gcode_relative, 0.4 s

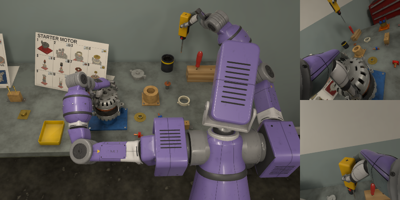R 690 60 427, 33 63 -71, 93 -34 13, 34, tips 24 28 127, 21 79 127, 3 75 128, -13 71 123. L 465 439 174, 7 -7 -99, -73 68 -10, 96, tips 16 14 122, 22 -113 120, 4 -114 123, -13 -110 120. Base. Camera -467 290 1151, 68 -4 -73, -4 -100 2

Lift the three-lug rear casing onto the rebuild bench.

T1 G91 G1 X0.0 Y0.0 Z0.0 A0.0 B0.0 C0.0 S19.7
T2 G91 G1 X-0.6 Y0.6 Z5.1
T2 M100 (thumb) -0.5 1.0 0.0
T2 M100 (ring) 1.3 0.7 0.0
